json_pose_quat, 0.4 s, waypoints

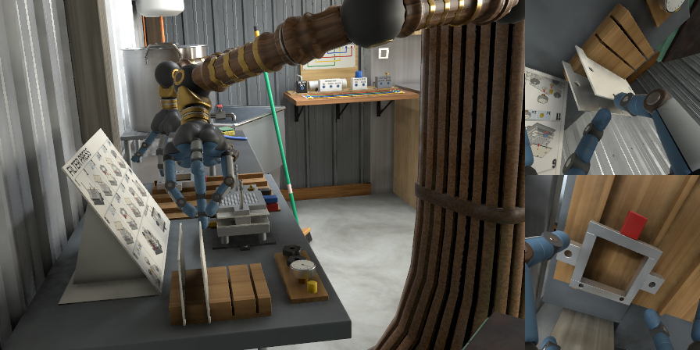R 620 -545 85, 0 0 -100, 69 73 0, 151, tips 0 -85 179, 146 0 157, 0 85 179, -144 0 160. L 795 146 159, 22 58 -79, -94 35 0, 13, tips 0 17 179, 146 0 157, 0 -16 179, -146 0 158. Base. Camera 1141 1104 484, -43 -86 -25, -89 46 -4
{"right": {"position": [0.620, -0.545, 0.085], "rotation": [0.001, 0.369, 0.929, 0.000], "gripper": 0.151, "thumb": [0.000, -0.085, 0.179], "index": [0.146, 0.000, 0.157], "middle": [0.000, 0.085, 0.179], "ring": [-0.144, 0.000, 0.160]}, "left": {"position": [0.795, 0.146, 0.159], "rotation": [0.268, -0.538, 0.777, 0.185], "gripper": 0.013, "thumb": [0.000, 0.017, 0.179], "index": [0.146, 0.000, 0.157], "middle": [0.000, -0.016, 0.179], "ring": [-0.146, 0.000, 0.158]}, "base": [0.000, 0.000, 0.000]}

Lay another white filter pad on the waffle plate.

{"right": {"gripper": 0.150, "thumb": [0.000, -0.086, 0.179], "index": [0.146, 0.000, 0.158], "middle": [0.000, 0.086, 0.179], "ring": [-0.147, 0.000, 0.157]}, "left": {"position": [0.799, 0.145, 0.122], "rotation": [0.267, -0.541, 0.775, 0.187], "gripper": 0.014, "thumb": [0.000, 0.016, 0.179], "index": [0.145, 0.000, 0.158], "ring": [-0.146, 0.000, 0.157]}}
